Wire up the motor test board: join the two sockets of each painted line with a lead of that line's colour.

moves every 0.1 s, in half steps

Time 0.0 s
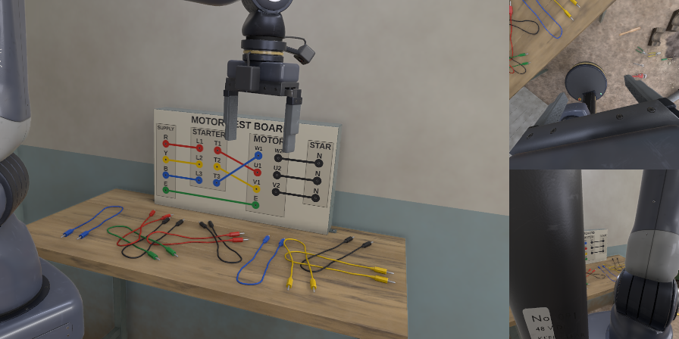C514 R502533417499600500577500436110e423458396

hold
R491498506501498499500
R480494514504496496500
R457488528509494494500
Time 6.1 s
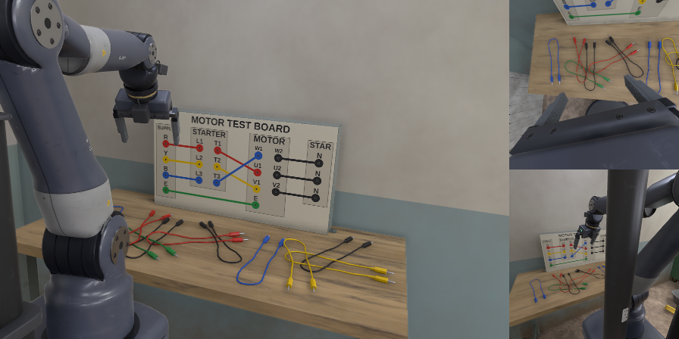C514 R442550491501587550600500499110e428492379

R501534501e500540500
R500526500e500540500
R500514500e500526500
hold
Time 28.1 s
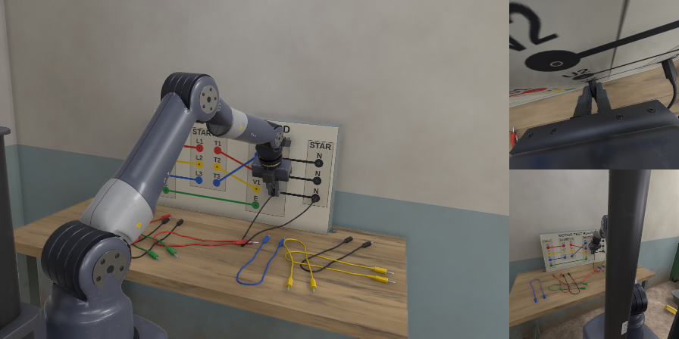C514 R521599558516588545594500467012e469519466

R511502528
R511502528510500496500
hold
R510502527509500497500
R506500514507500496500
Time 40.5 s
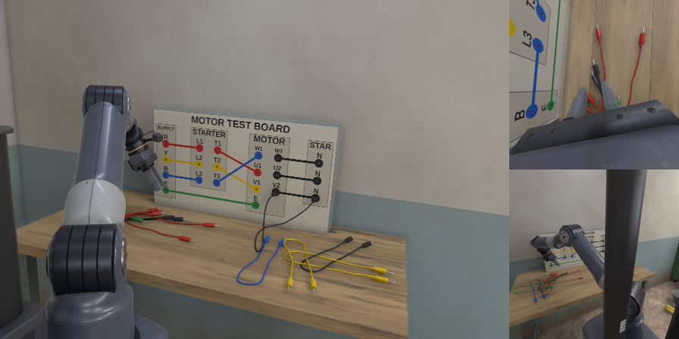C514 R433600563549587498497499400028e420528484

R524498496500514497500
hold
hold
hold
R503498497
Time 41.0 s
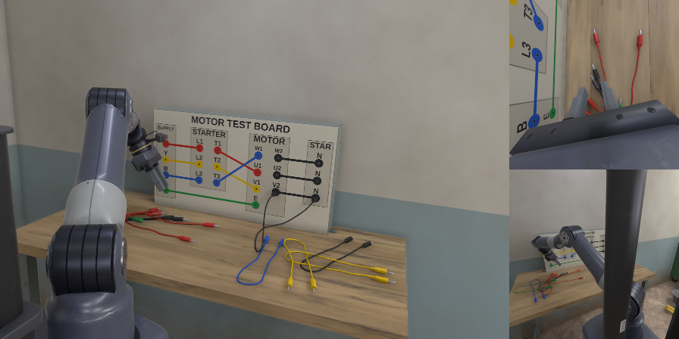C514 R434601563550586496493499400028e421529485

R503498497500500500491
R513508496
R524522496
R545540495500498500500
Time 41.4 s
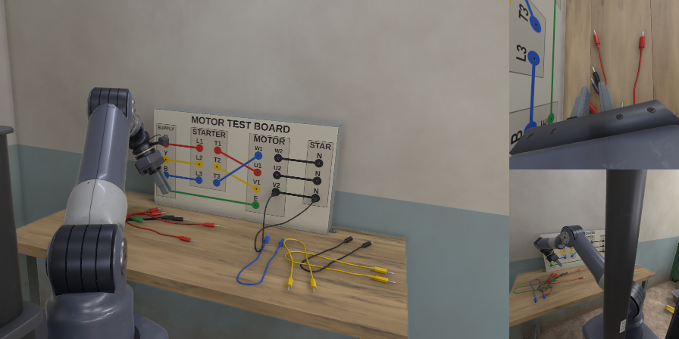C514 R438604563550586496493499400019e422529485

R561556494501494501500
R565564492
R558564493500496500500
R538556496
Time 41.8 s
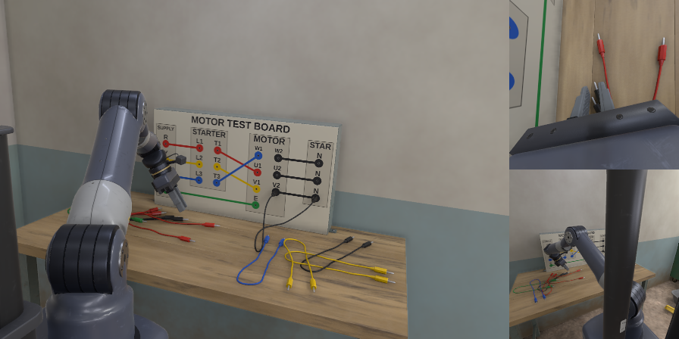C514 R451618562550587497496499400019e428530486

R518548496
R507534496
R501520499
R490510498
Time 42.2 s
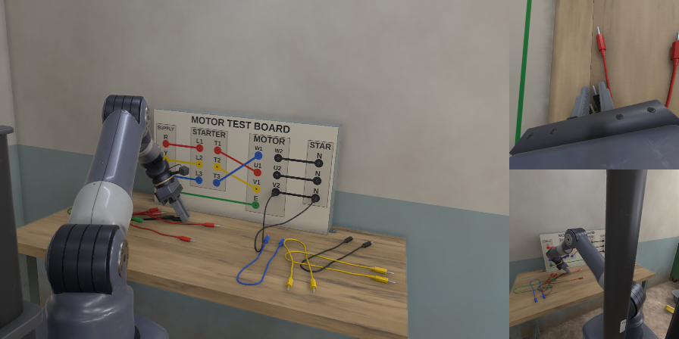C514 R452625562550587497496499400019e429533489

R479502498
R472498497
R473498498
R483498500
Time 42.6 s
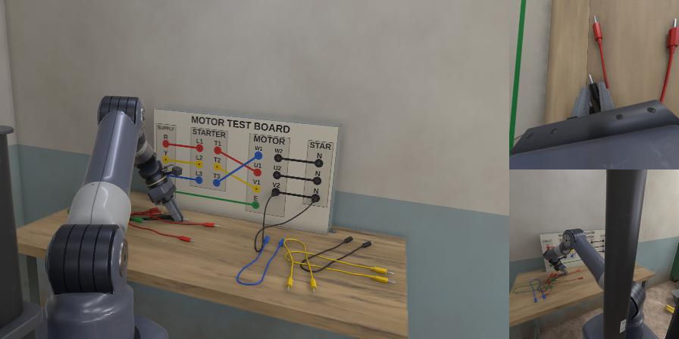C514 R446626562550586498496499400019e426534489

hold
R500498497
hold
hold
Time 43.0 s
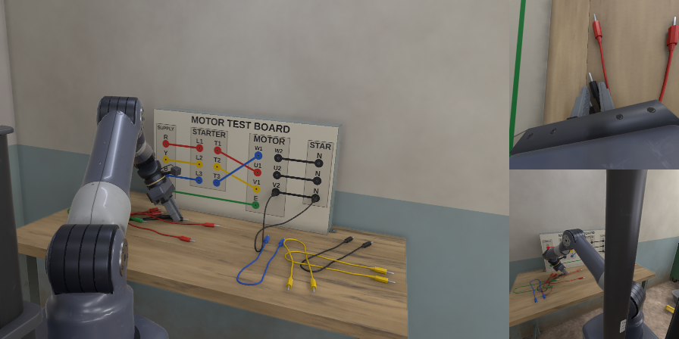C514 R446625562550586497496499400019e426534489

hold
R501498499500500500481
hold
hold
hold
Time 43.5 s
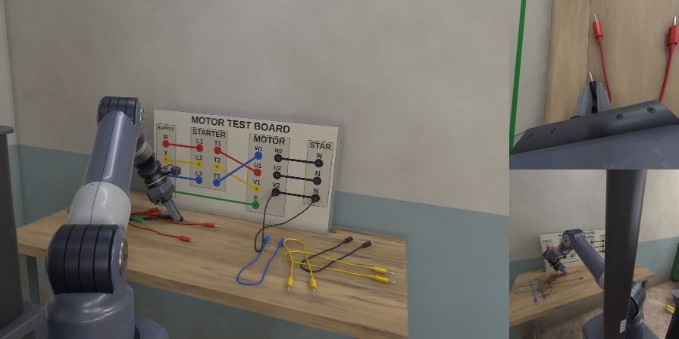C514 R446625562550586497496499400012e426534489

R500494497
R500486497
R503470497501498501500
R507454496501496501500
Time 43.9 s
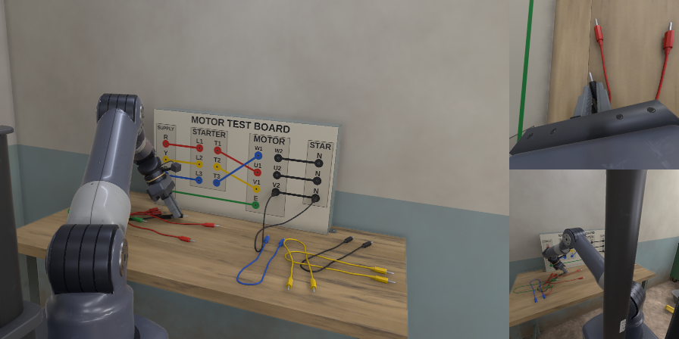C514 R446621562550587498497500400012e426533488

R517440495500492500500
R533434493500484500500
R547432491500476500500
R558432488500468500500
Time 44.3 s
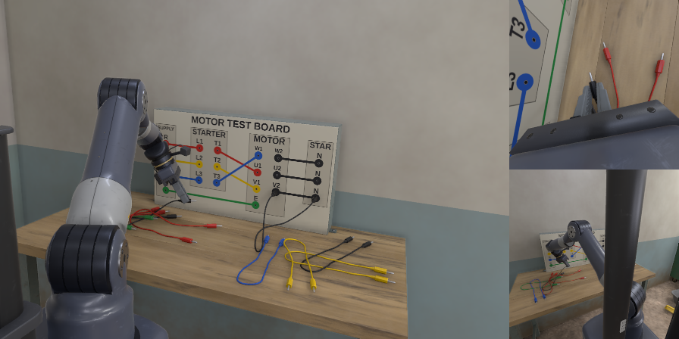C514 R454607560549587505512499401012e429524481

R564434488500464500500
R567438488501464499500
R565440486501464499500
R565442486500464500500
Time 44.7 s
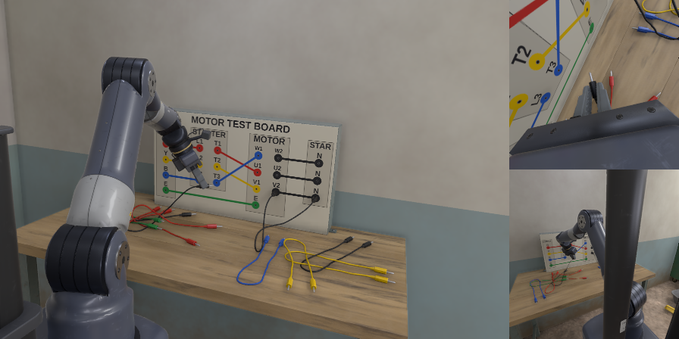C514 R468594558546587519539500408012e436512469

R565446486500464500500
R565448486500464500500
R564452485500464500500
R562454486500464500500
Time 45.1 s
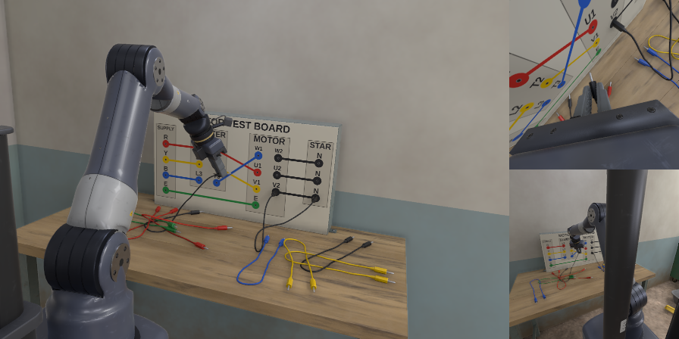C514 R482584555539587531562500422012e443506459

R564458488500462497500
R564462488501462499500
R562466486500462500500
R561468485500462500500
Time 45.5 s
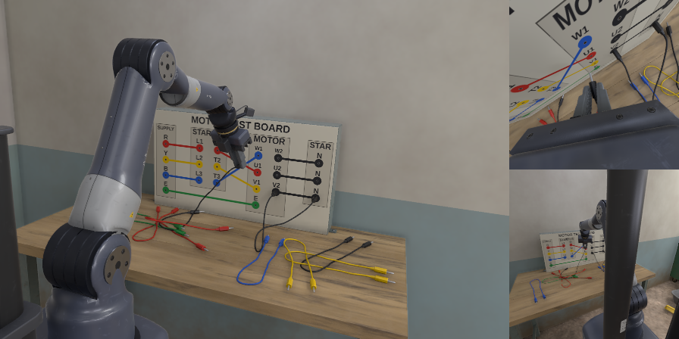C514 R496576553528587541582500443012e449504453

R561474485500464500500
R558480485499466499500
R547486488499470499500
R534490492500478500500
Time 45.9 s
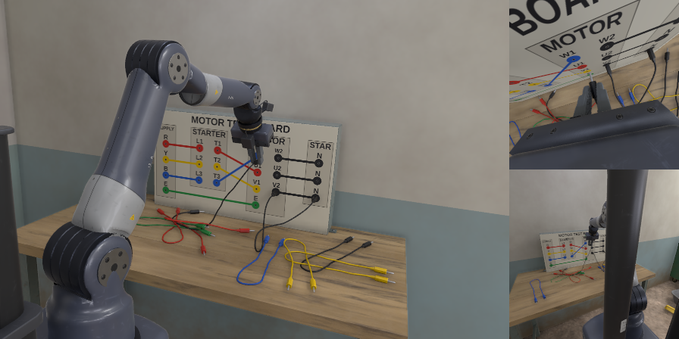C514 R507572550518587546593500464012e455504451

R520496495500488500500
hold
hold
hold
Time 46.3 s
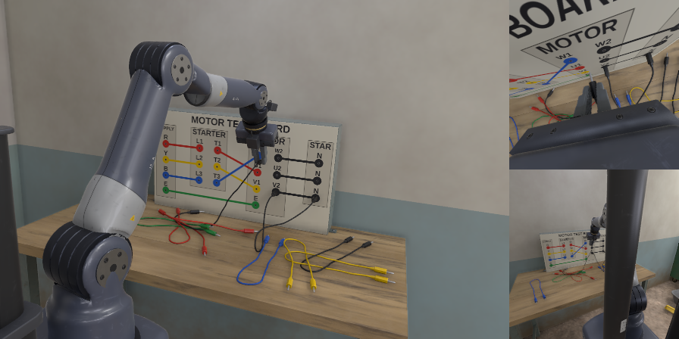C514 R509572550516587546594500467012e457505451

hold
hold
hold
R497498497
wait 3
R510512499
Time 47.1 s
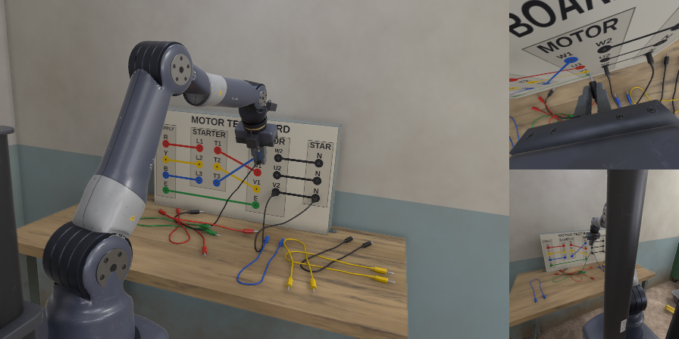C514 R508572550516587546594500467012e457504451

R521526499
R535544499
R542554500
R537548506
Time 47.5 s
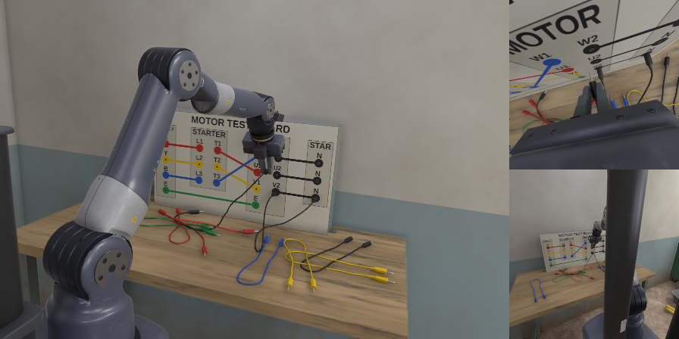C514 R515581550516587546594500467012e461508454

R527530513
R517512517
R511502520
R506498514
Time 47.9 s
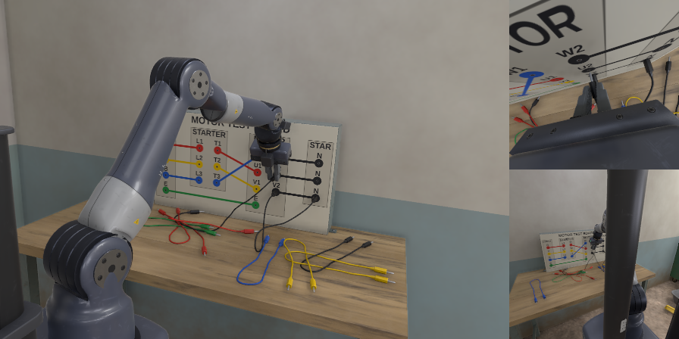C514 R520585554516587546594500467012e465512459

R503498509
R501498504
R501500504
hold
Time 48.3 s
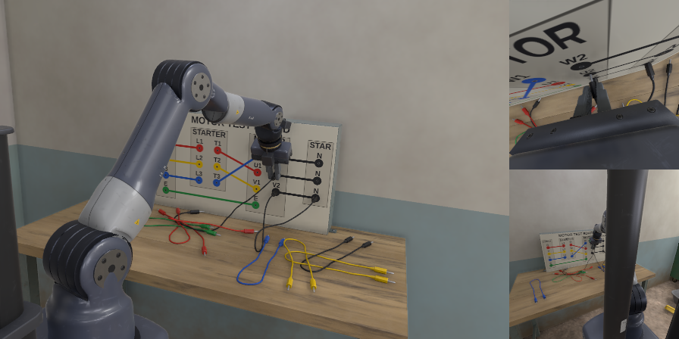C514 R520585555516587547594500467012e465512460

hold
R506500514501500499500
R511502528
R512502535504500499500
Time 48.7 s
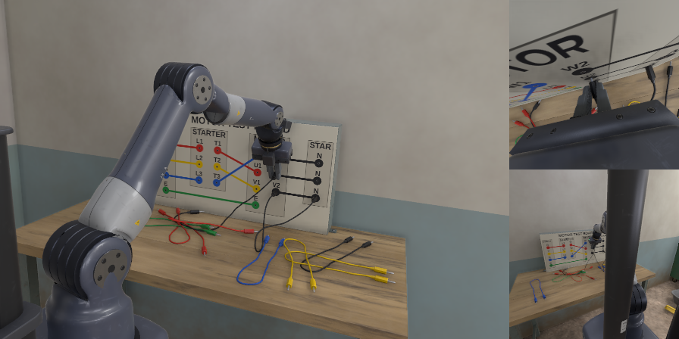C514 R521585558516587546594500467012e466514462

R512502535
R511502531
R510502527506500497500
hold
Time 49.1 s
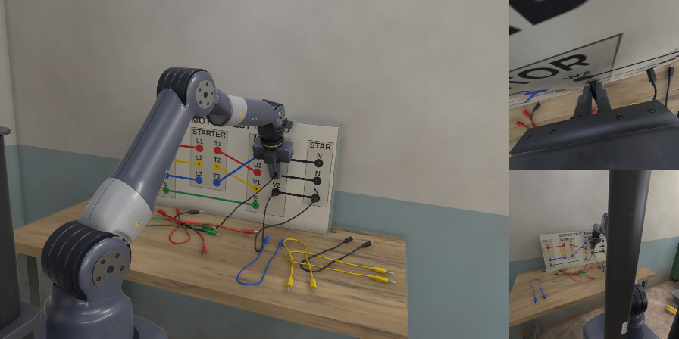C514 R521585559515588545594501467012e467516463

R510502524
R506502514
R503500503506500497500
R501500501
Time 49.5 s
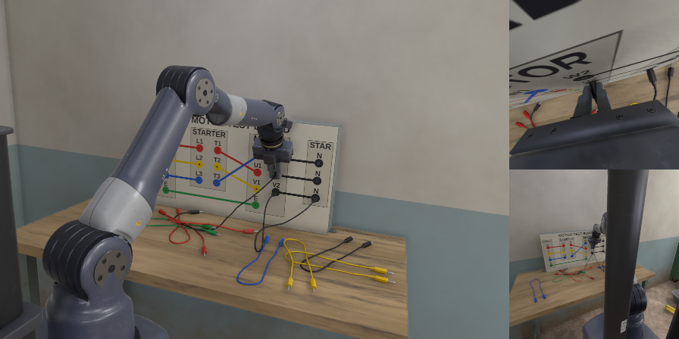C514 R521585559516587546594500467012e467515463

hold
R501500504501500499500
hold
hold
R501500501500500500516
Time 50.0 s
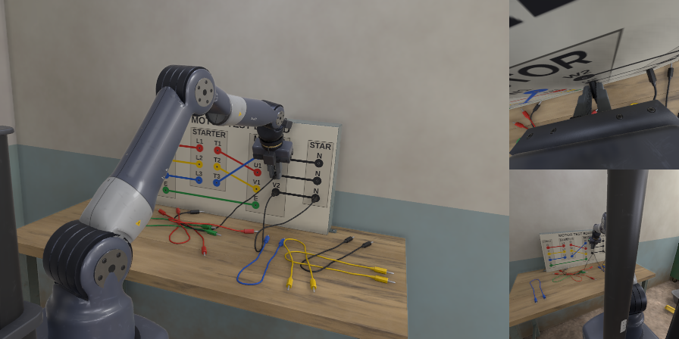C514 R521585559516587546594500467012e467515462

R500498497
R499492493
R496482487
R490472482
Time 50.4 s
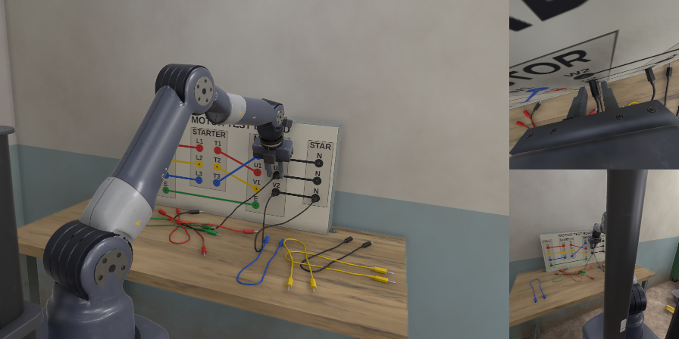C514 R521584558516587546594500467028e466514461

R480464477499500501494
R461470483496502501500
R439484490491504503500
R419500498487506504500
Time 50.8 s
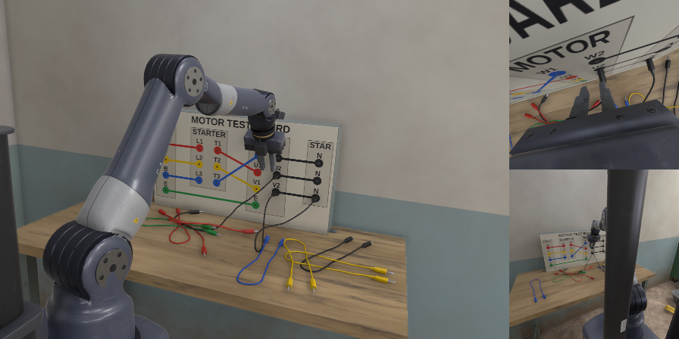C514 R513578554516589543594500465022e461509458

R408514503484508507500
R402524506484508507500
R401530508484508507500
R404532508484508507500
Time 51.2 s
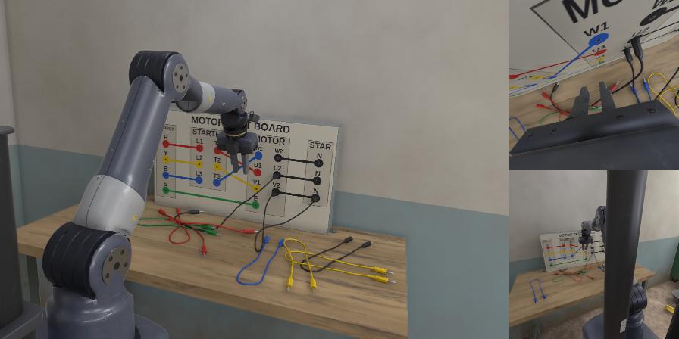C514 R492583556514594532592500460022e453509460

R401536508483508508500
R404536508484508507500
R408538506486506508500
R412540505486506508500
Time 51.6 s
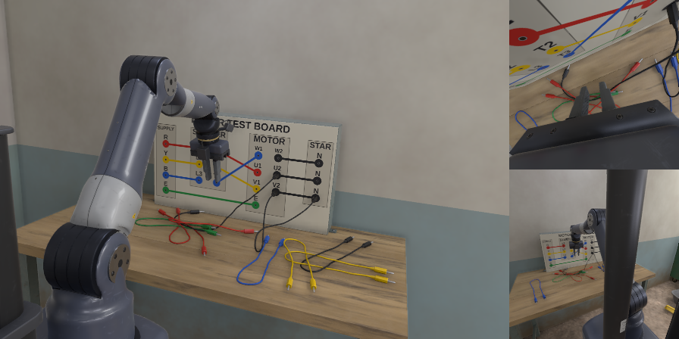C514 R471591558510598519589499454022e447512467

R421536505487506507500
R442526504491504506500
R465516501496502504500
R483508500
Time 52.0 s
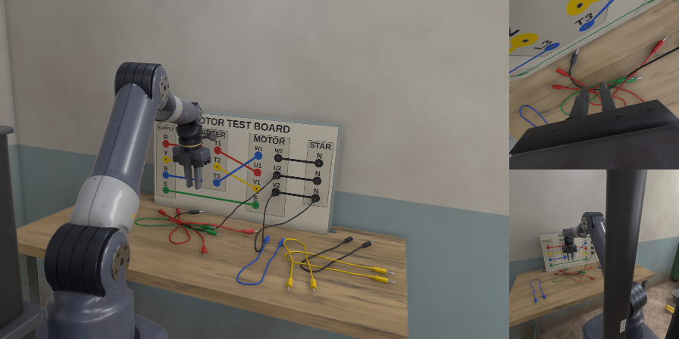C514 R458598559507599512587499451022e442515472

hold
hold
hold
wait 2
R503496497
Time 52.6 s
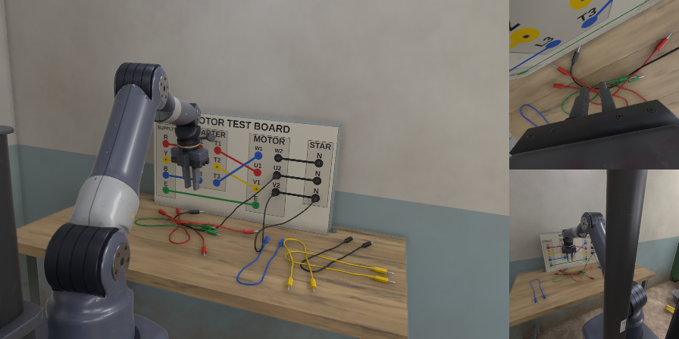C514 R457598559507599512587500451022e442515472

hold
hold
hold
R499500501503504500500
R497500506506508500500
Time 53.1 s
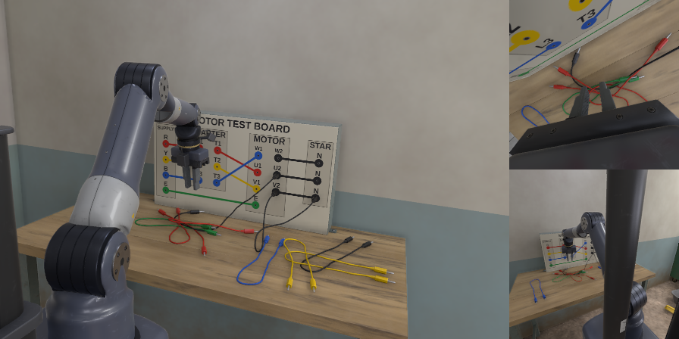C514 R457598560507599513586500450022e442515472

R497500511513514499500
R496504516518520499500
R493506518523524497500
R493508518524526496500
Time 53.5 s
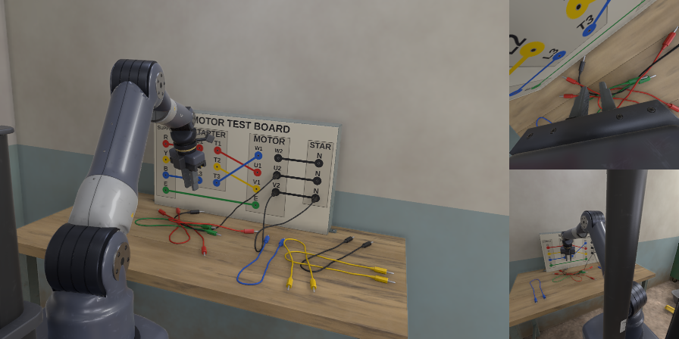C514 R456599564512596525578507437022e441513470

R493510518523526495500
R496512518521528493500
R496514518520528492500
R496514518520528492500
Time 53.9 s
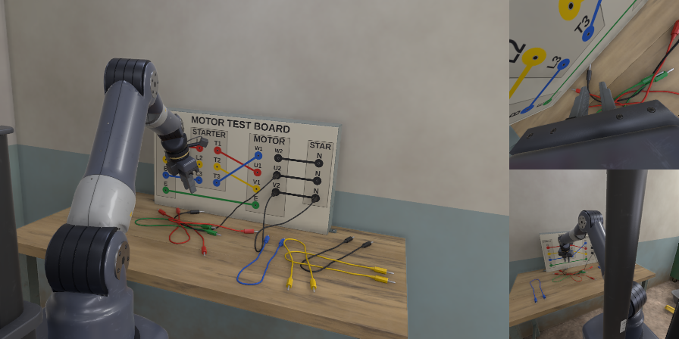C514 R454603568524590536564513424022e437513470

R497516517521528490500
R498516516521526490500
R497516514518524490500
R496514513517524492500
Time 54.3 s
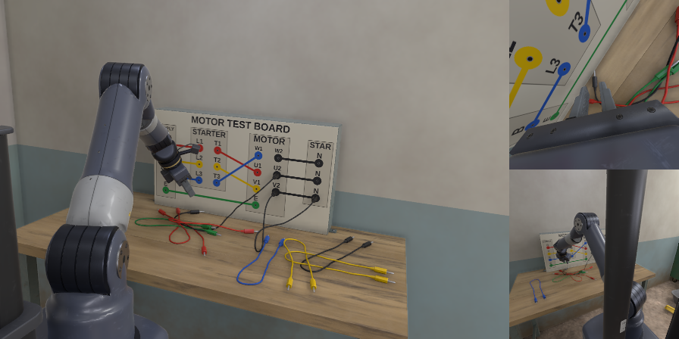C514 R454606572538582543549521416022e433515473

R497512508513518493500
R501506504507512496500
hold
R501500499501502499500
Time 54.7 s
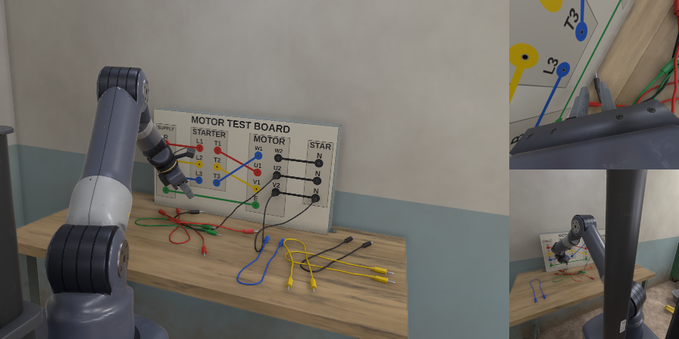C514 R453608573544579543543524413022e431517475

hold
hold
R504510504
R510526510500502500500
